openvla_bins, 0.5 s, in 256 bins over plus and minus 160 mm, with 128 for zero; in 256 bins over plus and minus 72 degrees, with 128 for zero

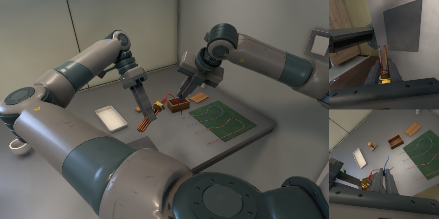R 62 -55 771, -32 44 84, 91 38 15, 9. L -49 26 740, 40 90 17, -40 1 92, 27. Camera 609, -2 -82 -57

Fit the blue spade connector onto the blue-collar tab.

111 124 125 134 125 146 0 137 127 121 113 124 117 0
